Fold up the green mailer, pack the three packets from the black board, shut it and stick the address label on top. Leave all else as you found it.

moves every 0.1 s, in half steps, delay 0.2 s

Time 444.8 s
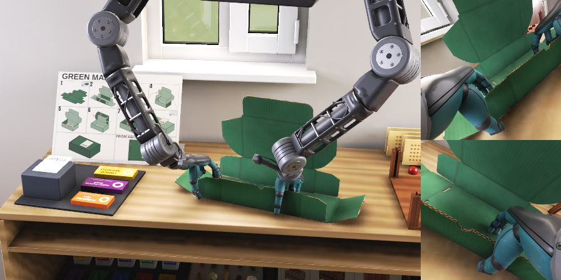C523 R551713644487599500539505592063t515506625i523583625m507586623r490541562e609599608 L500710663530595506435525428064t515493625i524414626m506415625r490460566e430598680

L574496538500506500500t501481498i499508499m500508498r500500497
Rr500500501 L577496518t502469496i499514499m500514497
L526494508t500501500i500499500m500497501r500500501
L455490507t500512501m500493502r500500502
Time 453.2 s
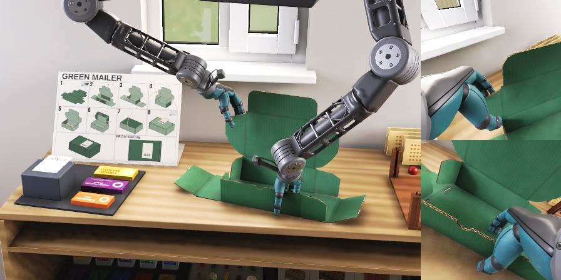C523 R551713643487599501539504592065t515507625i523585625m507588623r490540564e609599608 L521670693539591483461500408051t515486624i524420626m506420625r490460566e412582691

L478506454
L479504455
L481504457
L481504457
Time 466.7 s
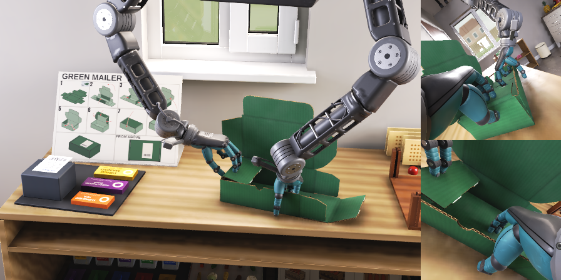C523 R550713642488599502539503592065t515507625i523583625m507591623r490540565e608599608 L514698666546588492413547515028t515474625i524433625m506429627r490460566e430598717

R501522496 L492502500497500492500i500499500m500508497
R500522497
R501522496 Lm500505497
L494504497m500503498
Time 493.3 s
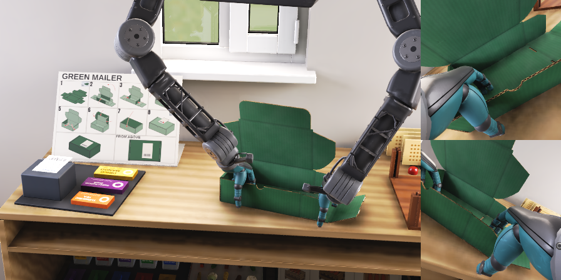C523 R576709627488595529523475594073t515503625i523591626m506590626r490540566e621595607 L525713653509599490460494408072t514498624i524410626m506412623r490460566e451599655

R500500500 Lm501493504
R500500503 Lm501492505
Lm501491505
Lm501491505
Lm501490505
Lm501489504
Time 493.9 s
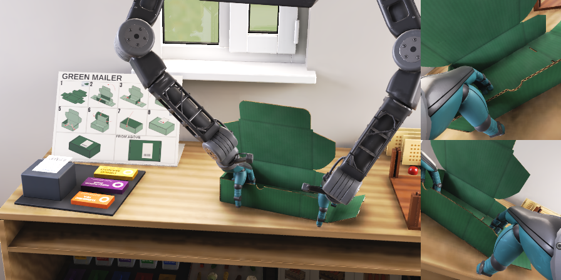C523 R576709627488595529523475594073t515503625i523591626m506590626r490540566e621595607 L525713653508599491461495408072t514498624i524409626m506412624r490460566e451599655

R502500507500492500500t500504500i500496500m500495500 L499522499
R500500520500476500500 L499524499
R502500535500466500500t500504500i500496500m500495500 L499526501m501489503
R501500545500462500500t500504500i500496500m500496500
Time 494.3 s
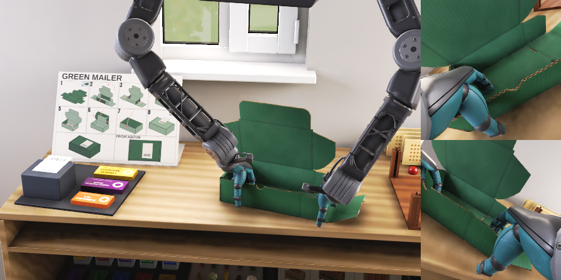C523 R576709627488595528522475594073t515503625i523591626m506590626r490540566e622595607 L525713653509599491461495408072t514498624i524409626m506412625r490460566e451599655

R499498559500468500500t500504500i500496500 Lm502488503
R496498576500482500500t499500500i501500500m500499500
R481496581500492500500t500509500i500497500m500496499r500500499 Lm502487503
R461496576t502521498i499492500m500491498r500500497
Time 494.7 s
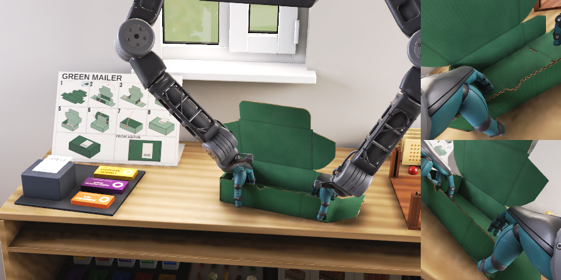C523 R575710637481595524496475597062t515508625i523585626m506584626r490540566e632594612 L525713653509599492461496408072t514498624i524409626m506411625r490460566e451599655

R477496539t503532495i499486499m500486497
R524492490t501498500i500501500m500503501r500500501 Lm502487503
R564488462497500500500t500485501 Lm501486503
R578488470492498500500t499476502
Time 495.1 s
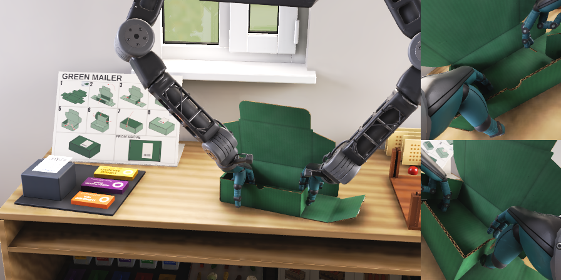C523 R570709651480595523493475596046t515518624i523579626m506578624r490540564e633595615 L525713653509599492461496408073t514498624i524409626m507411625r490460566e451600655

R579490495486498500500t499490500
R575492517480498500500t500499500 Lm501486503
R573494528476496499500
R572494532476494499500
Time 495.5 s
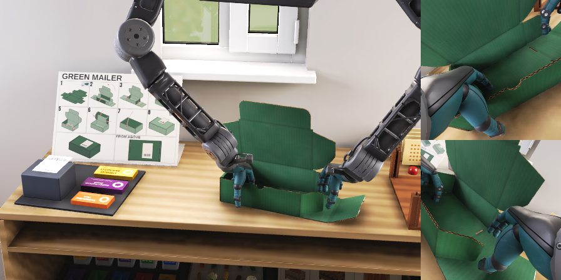C523 R584707645480596517492481598059t515508624i523582626m506582626r490540566e643588616 L525713653509599492461496408073t514498624i524409626m506411625r490460566e451599655

R573494534477494498500
R572494532476496499500
R555500538483498500500
R525510546492498500500 Lm501486503
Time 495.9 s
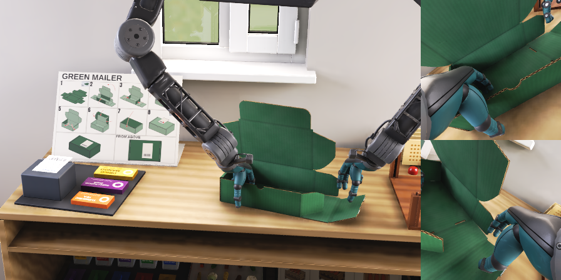C523 R599706651480598499488499599058t515510624i523583626m506583626r490540566e654580620 L525713653509599492461496408073t514498624i524409626m506411625r490460566e451599655

R503516552
R498518554 Lm501485502
R493518545
R478514534
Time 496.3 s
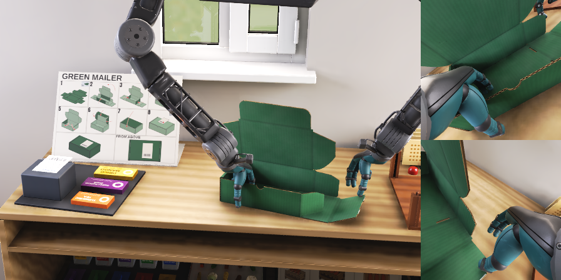C523 R606708660480597490486507599057t515510625i523583626m506583626r490540566e657579624 L525713653509599492461496408073t514498624i524409626m506410625r490460566e451599655

R467512523 Lm502485503
R464512521
R468508502
R475504468 L500524503
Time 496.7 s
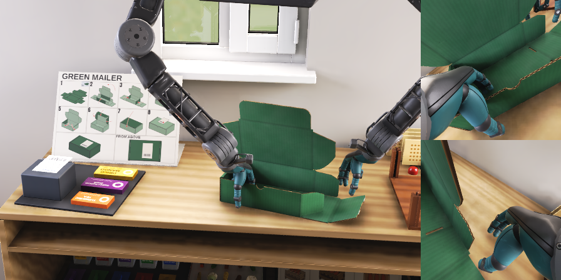C523 R601711667480597490486507599057t515510625i523583626m506583626r490540566e654584625 L525713652509599491461495408073t514498624i524409626m506410624r490460566e451599655

R484500441
R493498435
R493498435 Lm501486503
R482498438
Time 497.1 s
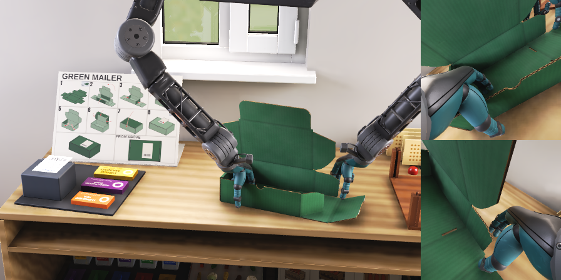C523 R595712662480598490486507599057t515510625i523583626m506583626r490540566e650586623 L525713652509599491461495408073t514498624i524409626m506410624r490460566e451599655

R466498448501502501500
R454498456503500503500
R451498470504506504500
R456498486506518508500i501497500
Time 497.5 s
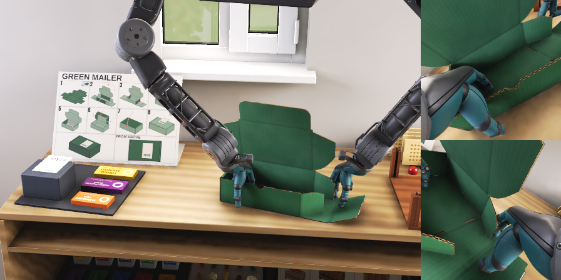C523 R590712649480598491487506599059t515510625i523585626m506583626r490540566e648586619 L525713652509599491461495408073t514498624i524409626m506410625r490460566e451599655

R462498494507528510500 Lm502486503
R465500497509532508500
R462500500509532508500
R462500505507532507500
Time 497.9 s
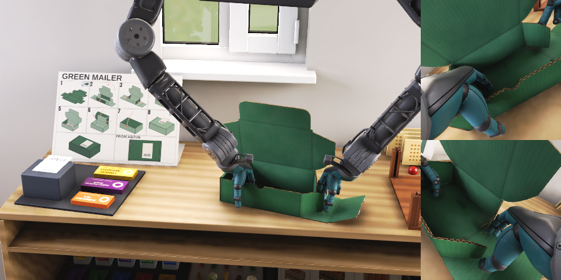C523 R580711645474597498499502600057t515510625i524583626m506583626r490540566e642589616 L525713652509599491461495408073t514498624i524409626m506410625r490460566e451599655

R459502511507532504500
R457502517506532503500
R464500515503524503500
R482500508t502500500i500501499
